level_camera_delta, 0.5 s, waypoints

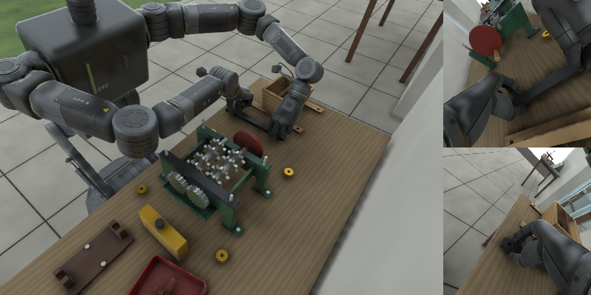R 69 659 753, 0 100 0, 62 0 79, 21, tips 15 28 125, 24 64 126, 6 65 126, -10 41 66, -21 39 59. L 205 659 646, 0 100 0, 61 0 79, 22, tips 15 -28 125, 24 -65 126, 7 -65 125, -10 -40 66, -22 -39 59. Base. Camera 1455, 2 76 65, 100 -3 0

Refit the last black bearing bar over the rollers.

R500489499500501500482t503532486i497483493m499485492r500500494l501502495 L500489499500501499482t503468487i498516494m499515493r500499495l501499497 B500500500
